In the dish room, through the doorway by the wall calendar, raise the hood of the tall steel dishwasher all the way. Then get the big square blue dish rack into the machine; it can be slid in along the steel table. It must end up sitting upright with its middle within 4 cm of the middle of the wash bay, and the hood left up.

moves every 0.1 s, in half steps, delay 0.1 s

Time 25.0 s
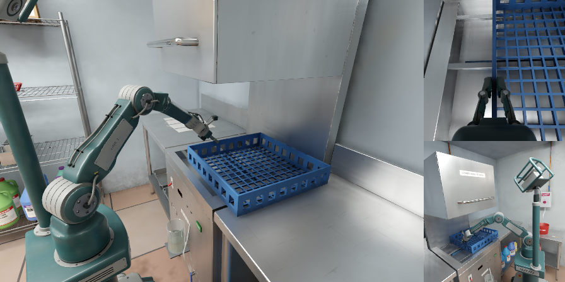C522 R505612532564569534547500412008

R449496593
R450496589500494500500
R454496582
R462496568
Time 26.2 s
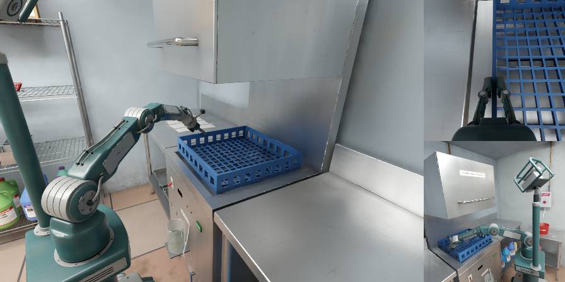C522 R491612561564568535548500412008

R498494498500496500540
R497494497500496500540
R497494497500496500540
R497490495500498500540
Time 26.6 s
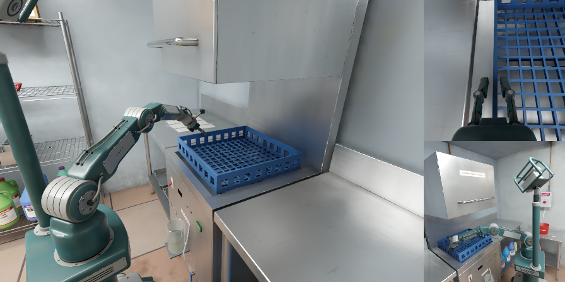C522 R490612561563569536549500413038

R490474490500498500526
R476460483500500500514
R457450471
R438446460
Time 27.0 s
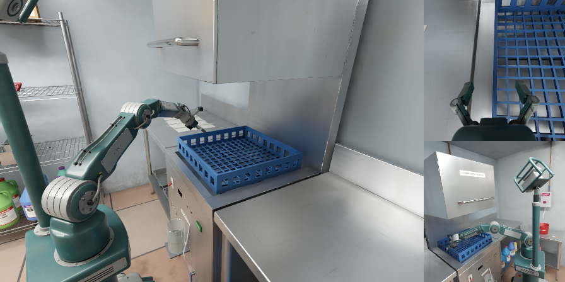C522 R485606558563568536550500413070

R426448453
R419460448
R418470442
R417476440
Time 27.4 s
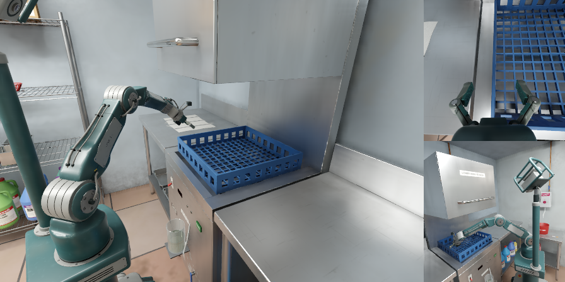C522 R468597547563568536550500413070

R417480438
R418484436
R420486434
R422488433
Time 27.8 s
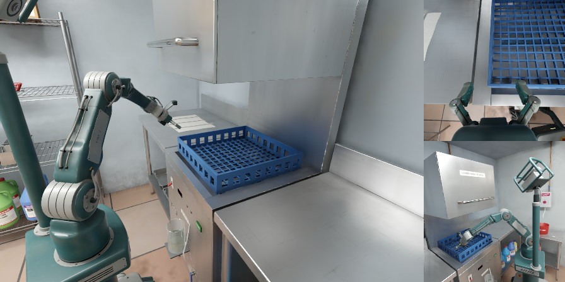C522 R450594534563568536550500413070

R426490434
R435492438
R450492451
R466494466
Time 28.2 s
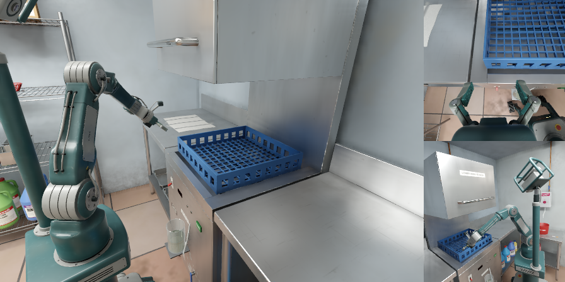C522 R436593522563568536550500413070

R484496481
hold
hold
hold
hold
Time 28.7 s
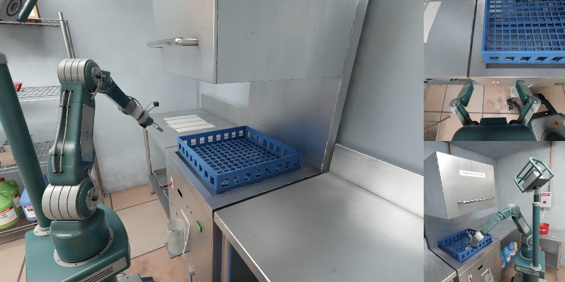C522 R434593520563569536550500413070

R499496496
R501496496
hold
hold
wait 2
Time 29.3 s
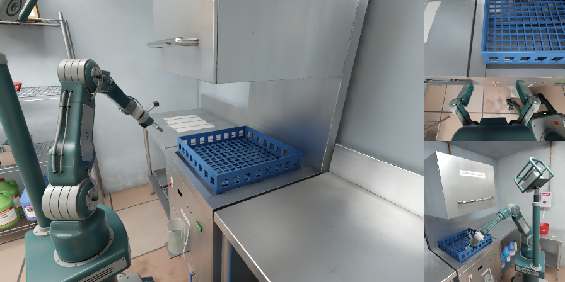C522 R435593520563569536550500413070

hold
hold
hold
hold
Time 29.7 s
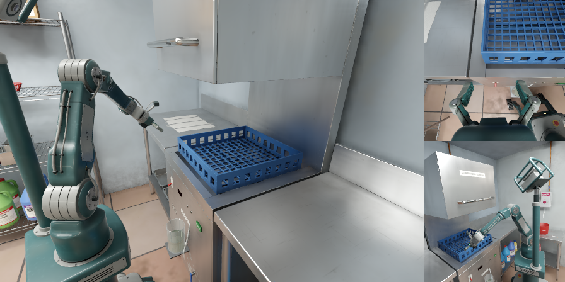C522 R435593520563569536550500413070

hold
hold
hold
hold
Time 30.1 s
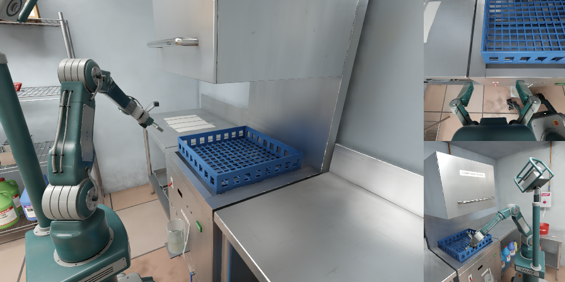C522 R435593520563569536550500413070

done
